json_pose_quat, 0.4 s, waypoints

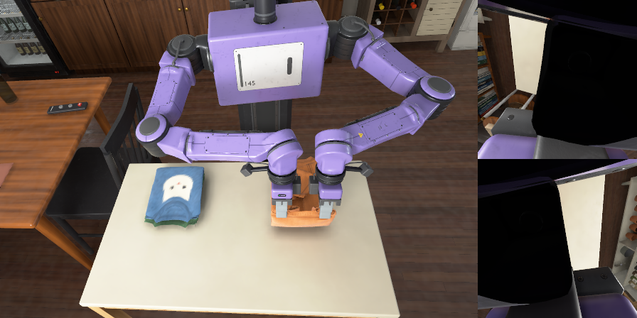R 510 -11 151, 20 -2 -98, 97 -12 21, 4. L 523 101 151, 20 -2 -98, -97 12 -20, 6. Base. Camera 945 -77 894, -65 -4 -76, 5 99 -9
{"right": {"position": [0.510, -0.011, 0.151], "rotation": [0.076, 0.745, 0.659, 0.070], "gripper": 0.004}, "left": {"position": [0.523, 0.101, 0.151], "rotation": [0.069, -0.659, 0.745, -0.077], "gripper": 0.006}, "base": [0.000, 0.000, 0.000]}

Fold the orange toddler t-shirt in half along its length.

{"right": {"position": [0.510, -0.011, 0.176], "rotation": [0.077, 0.745, 0.659, 0.070], "gripper": 0.001}, "left": {"position": [0.523, 0.101, 0.176], "gripper": 0.007}}
